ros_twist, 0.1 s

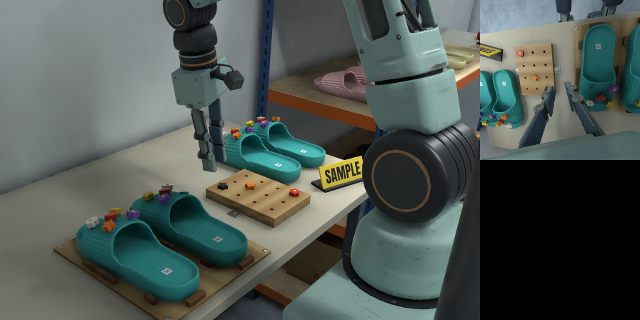R 453 -106 119, -8 -16 -98, -23 96 -14, 26. Base. Camera -152 570 535, 57 -71 -42, -77 -64 5

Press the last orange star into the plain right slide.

twist: {linear: {x: -0.031, y: -0.215, z: -0.062}, angular: {x: 0.30, y: -0.11, z: 0.36}}
gripper: {position: 0.026}
cmd_vel: {linear: {x: 0.000, y: 0.000}, angular: {z: 0.00}}
